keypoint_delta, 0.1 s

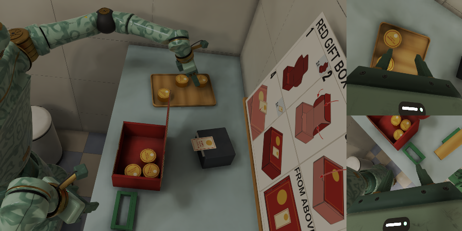R -158 720 303, 29 86 41, 82 0 -57, 61. L 170 834 891, 43 90 8, 18 0 -98, 61. Base. Camera 919, 7 77 63, 100 -9 0

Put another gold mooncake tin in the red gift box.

R500500500499500500500500500 L527511528515495516501494512 B500500500
